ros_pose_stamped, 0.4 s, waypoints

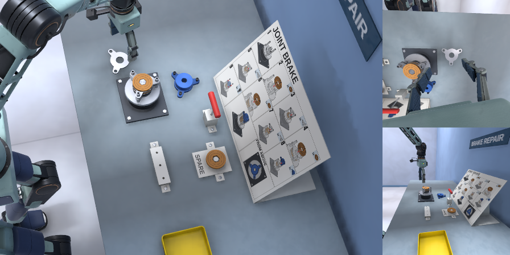R 455 289 956, 1 1 -100, -29 96 1, 92. Base. Camera 278 -641 2384, 19 39 -90, 96 -25 9
pose: {position: {x: 0.4548, y: 0.2892, z: 0.9562}, orientation: {x: -0.146, y: 0.989, z: 0.007, w: 0.006}}
gripper: {position: 0.0920}
base: {forward: 0.0000, left: 0.0000, turn_left: 0.000}

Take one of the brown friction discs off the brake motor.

pose: {position: {x: 0.4809, y: 0.1978, z: 0.9666}, orientation: {x: -0.029, y: 1.000, z: 0.004, w: 0.005}}
base: {forward: 0.0001, left: 0.0000, turn_left: 0.000}
